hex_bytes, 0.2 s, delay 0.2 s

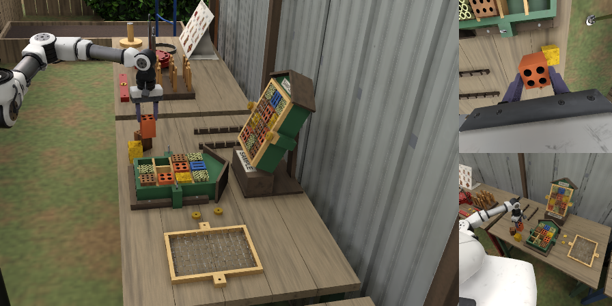R -260 788 1573, 0 100 0, -94 0 -35, 50. Base. Camera 1730, 3 51 86, 100 -6 0

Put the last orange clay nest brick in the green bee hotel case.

A1787582880C7FF88C9FC800800800
